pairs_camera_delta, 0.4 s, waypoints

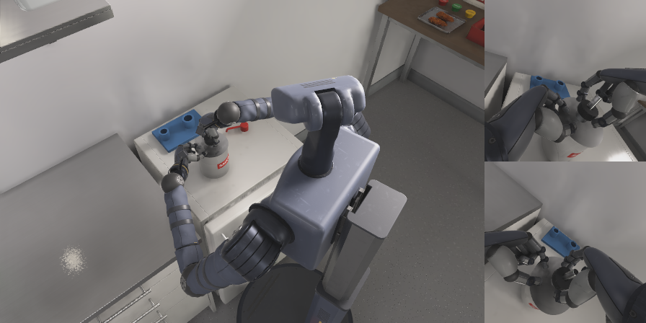R -117 -85 1390, 2 62 78, -63 -60 49, 49, tips 15 15 124, 24 78 125, 6 79 125, -10 40 65, -22 40 58. L -153 -42 1393, 69 -21 70, 65 60 -47, 12, tips 20 -26 124, 18 -61 123, 6 -44 72, -10 -41 64, -21 -39 58. Base. Camera 1220, -3 -61 -79

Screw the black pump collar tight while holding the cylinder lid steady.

R: position x=+1 y=-1 z=+3 rotation rx=-0.4 ry=-20.2 rz=-25.8 grip=+1 thumb thumb_x=-1 thumb_y=+1 thumb_z=+0 index index_x=+0 index_y=+0 index_z=+0 middle middle_x=+0 middle_y=+1 middle_z=+0 ring ring_x=+0 ring_y=+0 ring_z=+0 little little_x=+1 little_y=+0 little_z=+1 | L: position x=+0 y=+7 z=+10 rotation rx=-0.8 ry=-0.3 rz=-0.2 grip=+7 thumb thumb_x=-5 thumb_y=+2 thumb_z=+0 index index_x=-3 index_y=-10 index_z=+2 middle middle_x=+0 middle_y=+0 middle_z=+0 ring ring_x=+0 ring_y=+0 ring_z=-1 little little_x=+1 little_y=+0 little_z=-1 | base forward=+0 left=+0 turn_left=+0.0
